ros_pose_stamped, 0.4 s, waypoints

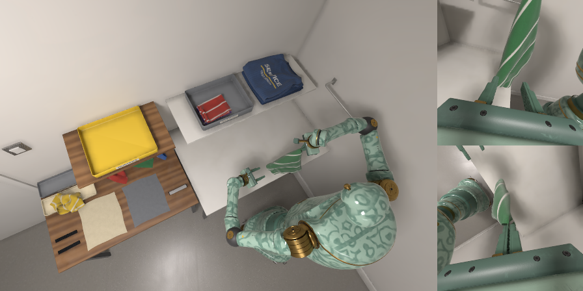R 385 -104 1232, 10 -14 -98, 95 -29 14, 2. L 402 102 1006, -1 -95 -31, -100 1 0, 48. Base. Camera 210 603 2344, 32 -24 -92, -45 -89 7
right_pose: {position: {x: 0.3850, y: -0.1037, z: 1.2317}, orientation: {x: 0.803, y: 0.590, z: -0.001, w: 0.088}}
right_gripper: {position: 0.0019}
left_pose: {position: {x: 0.4021, y: 0.1023, z: 1.0061}, orientation: {x: 0.569, y: -0.574, z: 0.413, w: 0.419}}
left_gripper: {position: 0.0477}
base: {forward: 0.0000, left: 0.0000, turn_left: 0.000}

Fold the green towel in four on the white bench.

right_pose: {position: {x: 0.3781, y: -0.0888, z: 1.2419}, orientation: {x: 0.871, y: 0.484, z: -0.012, w: 0.085}}
right_gripper: {position: 0.0029}
left_pose: {position: {x: 0.3993, y: 0.0930, z: 0.9931}, orientation: {x: 0.566, y: -0.570, z: 0.417, w: 0.424}}
left_gripper: {position: 0.0432}
base: {forward: 0.0002, left: 0.0000, turn_left: 0.000}
